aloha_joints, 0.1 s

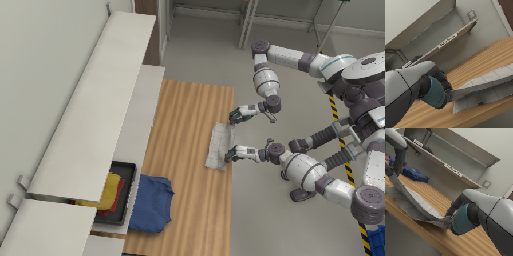R joints 105 54 -87 137 4 -92 91, 688 -155 844, 50 -8 -86, 85 -14 51, 0, tips 23 55 151, 31 73 155, 6 64 151. L joints 140 48 -122 121 8 -48 102, 794 90 859, 48 -16 -86, -82 26 -50, 0, tips 20 -53 151, 30 -68 155, 6 -68 153. Torso joints 294. Base. Camera 1257 766 2194, -19 -55 -81, -97 23 7
[2.441, 0.840, -2.131, 2.114, 0.139, -0.844, 1.773, 0.00, 0.020, -0.053, 0.151, 0.030, -0.068, 0.155, 0.006, -0.068, 0.153, 1.825, 0.939, -1.517, 2.393, 0.070, -1.604, 1.595, 0.00, 0.023, 0.055, 0.151, 0.031, 0.073, 0.155, 0.006, 0.064, 0.151, 0.294, 0.000, 0.000, 0.000]

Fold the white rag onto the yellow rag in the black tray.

[2.441, 0.840, -2.130, 2.114, 0.139, -0.845, 1.773, 0.00, 0.024, -0.070, 0.144, 0.029, -0.052, 0.148, 0.007, -0.064, 0.151, 1.822, 0.939, -1.519, 2.393, 0.067, -1.604, 1.596, 0.00, 0.024, 0.072, 0.144, 0.030, 0.057, 0.149, 0.006, 0.062, 0.150, 0.294, 0.000, 0.000, 0.000]
